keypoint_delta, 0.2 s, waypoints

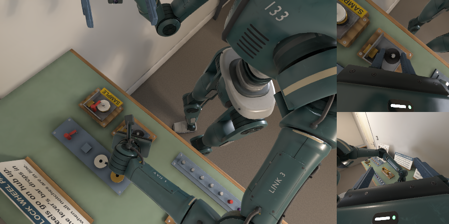R -49 308 320, 25 9 -96, -96 -9 -26, 110. L -17 709 208, 14 82 55, 97 -1 -23, 43. Base. Camera 745, 11 92 39, 99 -12 0

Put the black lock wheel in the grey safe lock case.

R500500500 L500500500515500496485501503 B500500500
